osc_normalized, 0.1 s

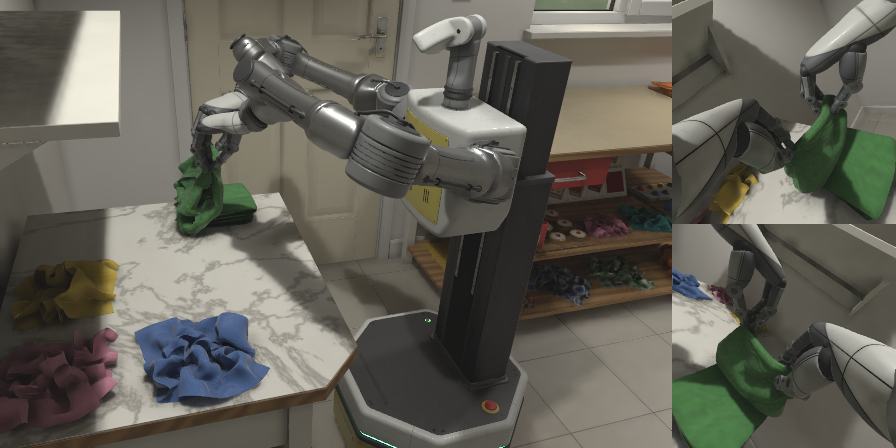R 599 -125 938, 34 16 -93, 84 39 38, 6, tips 17 42 133, 26 63 136, 7 64 136, -12 58 131. L 609 -10 956, 22 -15 -97, -81 53 -26, 0, tips 18 -47 132, 25 -61 135, 7 -59 134, -11 -55 132. Base. Camera 743 1147 1457, -30 -82 -49, -95 31 5

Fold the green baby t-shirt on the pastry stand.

[-0.024, 0.001, -0.024, 0.007, -0.018, -0.002, 1.00, 0.000, 0.000, 0.000, 0.000, 0.000, 0.000, 0.000, 0.000, 0.000, 0.000, 0.000, 0.000, -0.031, 0.002, -0.030, 0.000, 0.000, 0.000, 1.00, 0.000, 0.000, 0.000, 0.000, 0.000, 0.000, 0.000, 0.000, 0.000, 0.000, 0.000, 0.000, 0.000, 0.000, 0.000]
